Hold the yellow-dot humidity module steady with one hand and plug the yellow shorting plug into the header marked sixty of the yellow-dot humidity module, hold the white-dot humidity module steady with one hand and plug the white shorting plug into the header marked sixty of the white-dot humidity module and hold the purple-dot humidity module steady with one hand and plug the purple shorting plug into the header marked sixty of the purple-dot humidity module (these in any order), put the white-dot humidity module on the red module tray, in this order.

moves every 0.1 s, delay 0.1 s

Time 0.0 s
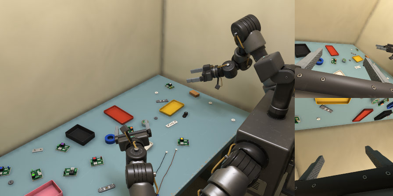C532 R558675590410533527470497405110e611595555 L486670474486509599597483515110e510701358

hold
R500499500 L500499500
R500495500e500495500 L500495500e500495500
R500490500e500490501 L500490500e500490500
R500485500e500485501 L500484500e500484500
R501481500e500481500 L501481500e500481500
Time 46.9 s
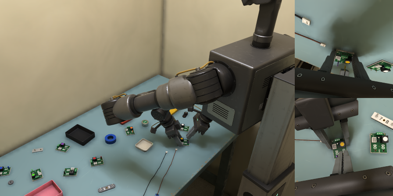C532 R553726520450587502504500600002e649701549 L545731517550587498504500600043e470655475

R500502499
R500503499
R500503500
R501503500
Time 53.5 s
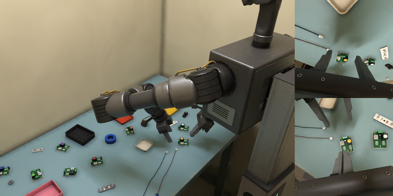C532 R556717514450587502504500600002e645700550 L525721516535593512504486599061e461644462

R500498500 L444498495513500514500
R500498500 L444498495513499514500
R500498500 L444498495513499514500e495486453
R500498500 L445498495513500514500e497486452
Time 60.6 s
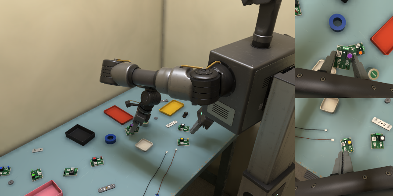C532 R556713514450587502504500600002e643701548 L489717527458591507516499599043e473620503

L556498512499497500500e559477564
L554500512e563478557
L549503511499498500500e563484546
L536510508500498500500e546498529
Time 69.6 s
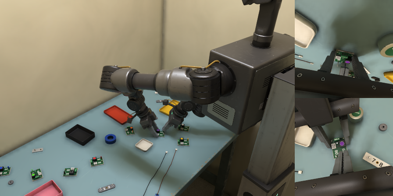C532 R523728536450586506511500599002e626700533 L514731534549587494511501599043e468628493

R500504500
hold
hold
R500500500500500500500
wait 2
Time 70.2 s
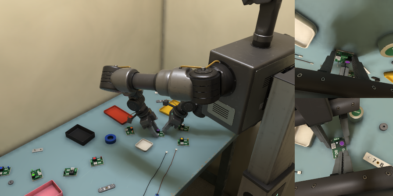C532 R523728536450586506511500599002e626700534 L514731534549587494511501599043e468628493

hold
R499500500500500500511
hold
hold
hold
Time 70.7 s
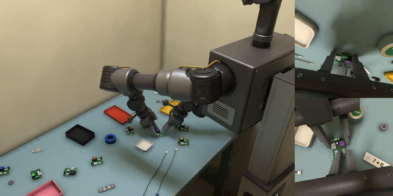C532 R523729536450586506511500599013e626700534 L514731534549587494511500599043e468628493

R500499500
R501496500 L500501500
R501494498500500499500 L500502500
R500494494
R498495490 L500503500
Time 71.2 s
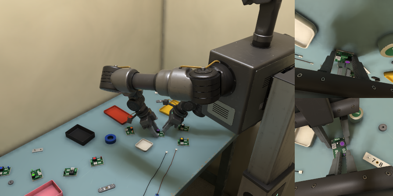C532 R523727535450587506512500599013e625699534 L514732534550587494511500599043e468628493

R498498487
R498502489
R499507494
R499508498
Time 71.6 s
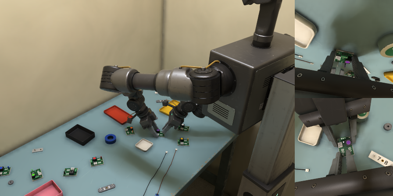C532 R523727531450587506512500599013e624699536 L514732534550587494511500599043e468628493

R500506500
R500502500
hold
R500500500500500500487
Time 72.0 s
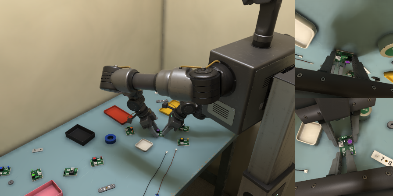C532 R523728531450587506512500599013e625699535 L514732534550587494511500599043e468628493

hold
hold
hold
hold
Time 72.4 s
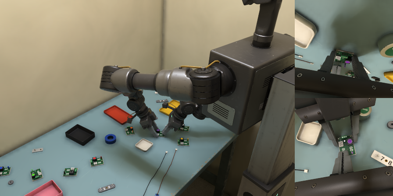C532 R523728530450587506512500599002e625699536 L514732534550587494511500599043e468628493

hold
R499499500
hold
R499497500 L500504500
R499496500
R499495500
R499495500
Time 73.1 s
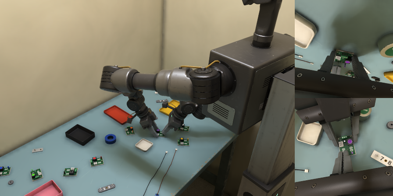C532 R523728530451587506512500599002e624699536 L514732534550587494511501599043e468628493

R499495500
R500496500
hold
hold
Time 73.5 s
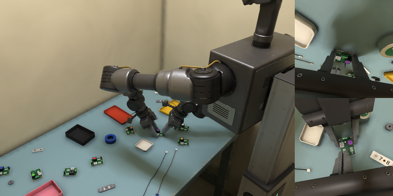C532 R523725530450587506511500599002e624699536 L514732534550587494511500599043e468628493

hold
hold
R500498501 L500503500
R500496501 L500502500500500500518
R499494501 L500501500
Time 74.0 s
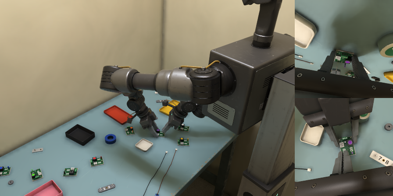C532 R523725531450587506512500599002e624699536 L514732534550587494511501599043e468628493

R499493500 L500500500
R500492500 L500498500
R502492500 L500495500
R504491500 L498488500
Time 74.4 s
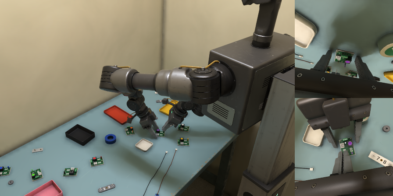C532 R523721531450587506512500599002e623699536 L514731534550587494511500599061e467628493

R508491500 L497481500501500500500
R516492505 L498478500503500502500
R525493510500501500500 L500480498506500504500
R536495518500502500500 L504485497509500505500
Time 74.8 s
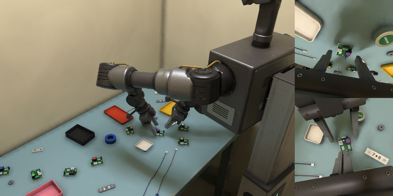C532 R529718533450587506512500599002e628700537 L513723534547588498511496599061e464622489

R543496524500503500500 L506491496512500507500
R547497528500504500500 L508494496513500508500
R547496527500504500500 L510494498512501507500
R540497521500504500500 L518495503507502504500e502498505
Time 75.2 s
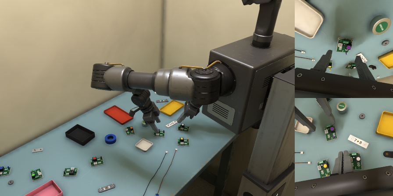C532 R547716543450586508516500599002e644703533 L517719532538592513513481597061e461620482

R531497515501504500500 L527495510501504501500
R521497509501504500500 L538495519493506497500
R514497503500504499500 L544496525487507494500
R510499499499504499500 L547498526486506493500
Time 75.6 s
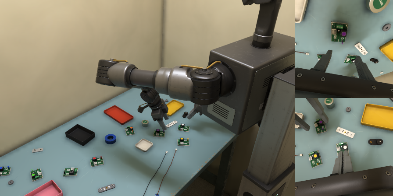C532 R557714547451586511522500598002e653703535 L531717539541591504520487597061e468620497

R507502498500503499500 L544501523487506493500
R503510498500502500500 L535508516490505495500e535510538
R498517500 L525516508494503497500e526513524
R496519501 L514518503497501498500
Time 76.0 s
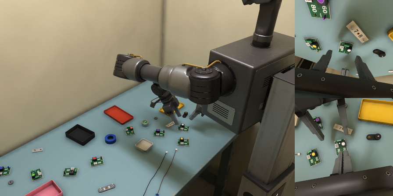C532 R559718547452587513525500597002e656702539 L546721547548587488526500597061e482625513

R496515500 L506515500
R497508500 L501509499
hold
hold
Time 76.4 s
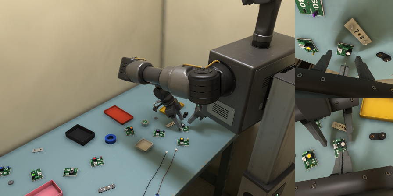C532 R557722547452587513525500597002e657702539 L547725547549586487526500597061e484628514

hold
R500502500 L501504500
R499505501 L502508500
R499507501 L502513499
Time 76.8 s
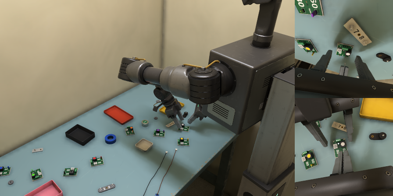C532 R557723547452587513525500597002e657702538 L548726547549586487526500597061e485629514

R499507500 L501514500
R500505500 L500512500
R500504500 L500509500
hold
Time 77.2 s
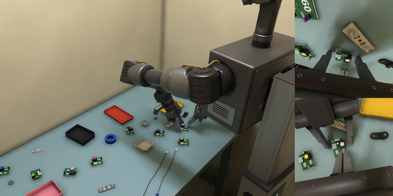C532 R557725548452587513525500597002e658702538 L548731547549586487526500596061e486633514

hold
hold
L500500500500499500460
L500500500500500500460
L500500500500500500460
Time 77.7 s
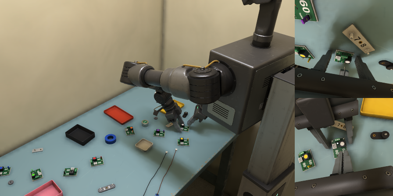C532 R557726547452587513525500597002e658702539 L548732547549586487526500597048e486633514

L500500500500500501460
L500500500500500500490
L500500500500500500490
L500500500500500500490
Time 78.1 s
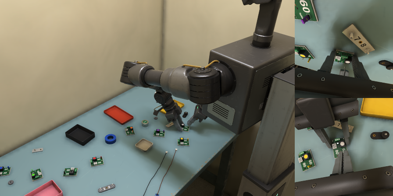C532 R557726547452587513525500597002e658702539 L548732547548587487526500597043e486633514

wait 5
R500501500
R500502500
R500503500
R500503500
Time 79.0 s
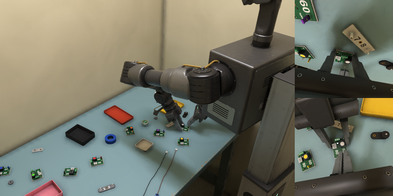C532 R557726547452587513525500597002e658702539 L548732547548587487526500597043e486633514

R500503500
R500504500
R500504500
R500504500
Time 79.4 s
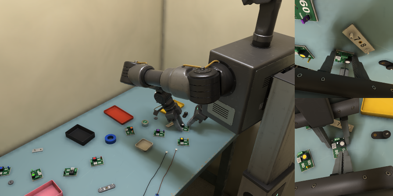C532 R557727547452587513525500597002e658702539 L548732547548587487526500597043e486633514

R500504500
R500505500
R500505500
R500504500
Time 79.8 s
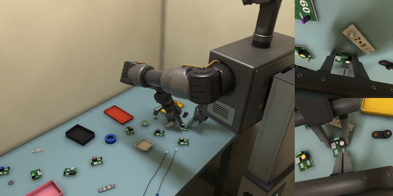C532 R557728547451586513525500597002e659702539 L548732547548587487526500597043e486633514

R500500500 L500500500
hold
hold
hold
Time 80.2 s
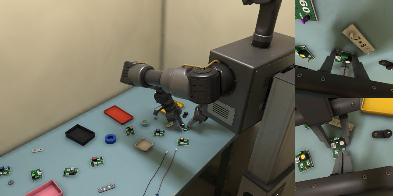C532 R557728547452587513525500597002e658702539 L548732547548587487526500597043e486633514

hold
hold
R500500500500500500511
hold
hold
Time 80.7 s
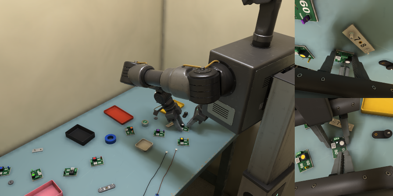C532 R557728547452587513525500597013e658702539 L548732547548587487526500597043e486633514

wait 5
R501499500
R501496500
R502492499 L500497500
R506487498 L500491500
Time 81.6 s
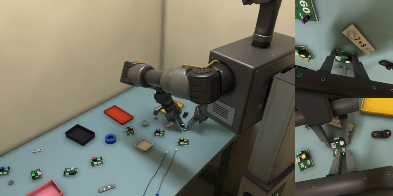C532 R558727547452587513525500597013e658702539 L548731547548587487526500597043e486633514

R510483497 L499485501
R514481496 L496480501500498500500
R515483495 L489479502499496501500
R511487496 L477482506500492502500
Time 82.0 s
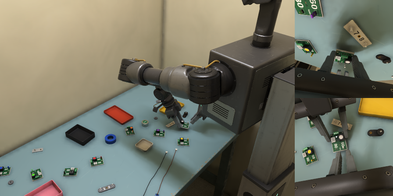C532 R563719546451586513525500597013e661701541 L546724547548587488523500597043e483628513

R506492498 L467489509500488503500
R502495500 L459494511500485503500
R500497500 L455496512500483503500
R500497500 L454496512500483503500
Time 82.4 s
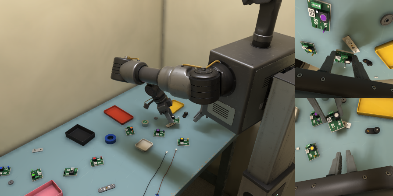C532 R564717545452587513525500597013e662701541 L530720551546589498503501600043e475624505

R500497500 L454496512500483503500e485493483
R500497500 L455497513500482502500e487493484
R500498500 L455497513501482502500
R500498500 L454497513501482501500
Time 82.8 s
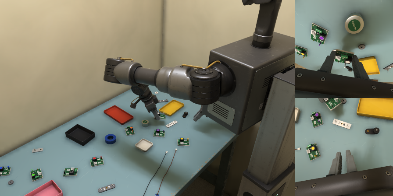C532 R564716545452587513525500597013e661701541 L511719556542590509478501597043e470622498

R500497500 L454496512501483501500
R500497500 L454496512501483500500
R500497500 L454496513501483500500
R500497500 L454497513501482499500
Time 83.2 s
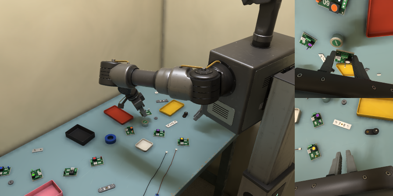C532 R564715545452587513525500597013e661701541 L492717561538590520454500589043e466622493

R500497500 L454497513502482499500
R500497500 L454496512502482498500
R500497500 L455497512502483497500
R500498500 L458499512502484497500
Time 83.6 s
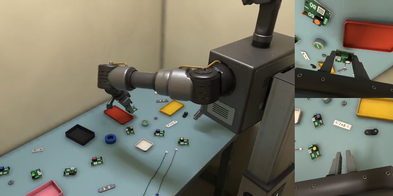C532 R564713545452587513525500597013e660701541 L472716566535588531433500575043e465624490

R500498500 L463504511502486498500
L473512508502490499500
R500499500 L484518504501494499500
L493518502
